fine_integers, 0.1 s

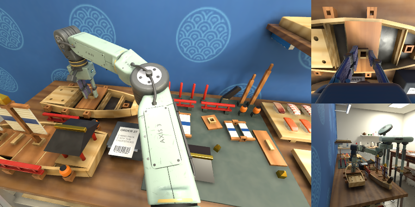R 571 562 94, 5 2 -100, 33 -94 0, 28. Base. Head 29 40. Camera 231 41 497, 67 37 -65, 48 -88 0
57098,56249,9412,-30878,-5284,-831,2762,0,0,0,5005,7013

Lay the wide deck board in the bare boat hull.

57027,56271,8906,-30867,-5289,-827,1555,-6,-8,0,5017,7003
